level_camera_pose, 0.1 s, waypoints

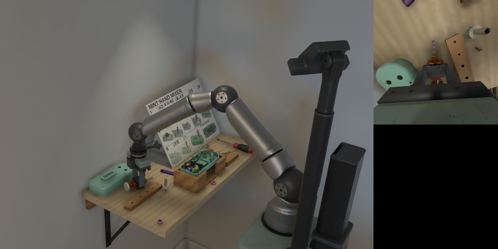R -154 1051 1586, 0 100 0, 58 0 -81, 42. Base. Camera 1080, 2 44 90, 100 -4 0
R461763647500600500558500419042 B500500500

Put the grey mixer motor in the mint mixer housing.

R461759647500600500558500419001
